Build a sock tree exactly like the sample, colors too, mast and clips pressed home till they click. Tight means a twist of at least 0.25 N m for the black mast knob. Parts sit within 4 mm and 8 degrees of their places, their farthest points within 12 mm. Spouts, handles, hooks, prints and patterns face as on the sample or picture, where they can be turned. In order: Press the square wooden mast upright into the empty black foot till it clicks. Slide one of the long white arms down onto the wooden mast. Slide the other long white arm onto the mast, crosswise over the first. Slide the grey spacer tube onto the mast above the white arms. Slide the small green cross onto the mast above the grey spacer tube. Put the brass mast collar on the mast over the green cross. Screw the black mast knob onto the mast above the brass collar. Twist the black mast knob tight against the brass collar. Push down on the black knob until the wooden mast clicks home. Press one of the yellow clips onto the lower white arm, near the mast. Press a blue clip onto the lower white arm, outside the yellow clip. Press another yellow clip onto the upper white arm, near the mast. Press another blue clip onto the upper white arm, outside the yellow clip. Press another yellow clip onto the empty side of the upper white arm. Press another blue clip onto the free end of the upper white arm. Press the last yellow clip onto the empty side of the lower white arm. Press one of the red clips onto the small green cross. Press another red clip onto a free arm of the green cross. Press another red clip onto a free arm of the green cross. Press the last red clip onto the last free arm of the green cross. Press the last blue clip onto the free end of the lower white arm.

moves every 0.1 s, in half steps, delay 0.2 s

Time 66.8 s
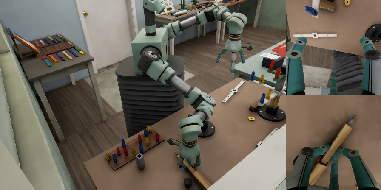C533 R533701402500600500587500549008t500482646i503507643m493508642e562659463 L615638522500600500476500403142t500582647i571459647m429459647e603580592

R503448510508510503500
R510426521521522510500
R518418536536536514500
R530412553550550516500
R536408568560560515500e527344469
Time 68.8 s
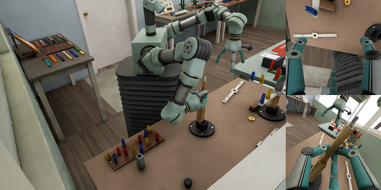C533 R562643461576505565565500424008t500482646i503507643m493508642e544576439 L615638522500600500476500403142t500582647i571459647m429459647e603580592

R500506504502502498500
hold
R498498504500500500500
hold
hold
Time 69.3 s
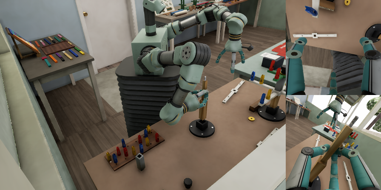C533 R563644463579500561561500421008t500482646i503507643m493507642e542579436 L615638522500600500476500403142t500582647i571459647m429459647e603580592

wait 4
R498500502498500500500
R498504500494500501500
R496508498492502501500
R496510498492502503500
R496508500
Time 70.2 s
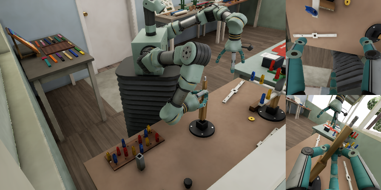C533 R563644463579501561561499421008t500482646i503507643m493507642e542579437 L615638522500600500476500403142t500582647i571459647m429459647e603580592

R498506502
R498504502
R498506502
R498506502
R498506502
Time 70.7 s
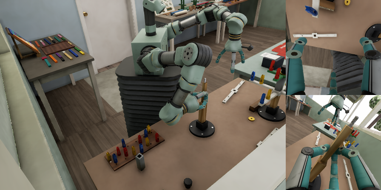C533 R563647462580504560560497420008t500482646i503507643m493507642e543581437 L615638522500600500476500403142t500582647i571459647m429459647e603580592

R498504502
hold
hold
hold
R498508504
